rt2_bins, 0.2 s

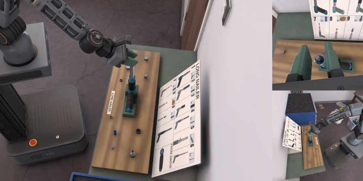R 535 -285 298, 79 -14 -60, -18 -98 -1, 25. Camera 356 -950 1132, 16 52 -84, 97 -26 2

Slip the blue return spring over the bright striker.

0 124 129 128 128 128 128 187
